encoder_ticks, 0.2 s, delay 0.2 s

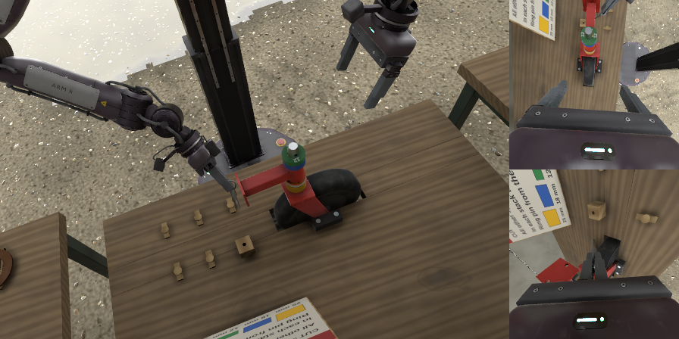R joints 29 57 -88 108 9 -32 -7, 419 -136 898, 59 32 -74, -79 2 -62, 3. L joints 106 53 -112 108 -62 18 54, 464 161 1130, -2 -34 -94, -100 6 0, 100. Torso joints 911. Base. Camera 858 -140 1614, -53 10 -84, 38 92 -13
2374,2702,1046,3280,2150,1688,1969,3,3250,2654,770,3279,1347,2252,2660,100,911,0,0,2048

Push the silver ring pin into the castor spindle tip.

2178,2572,987,3275,2696,1807,1508,0,3249,2653,770,3277,1347,2253,2659,100,911,0,0,2048
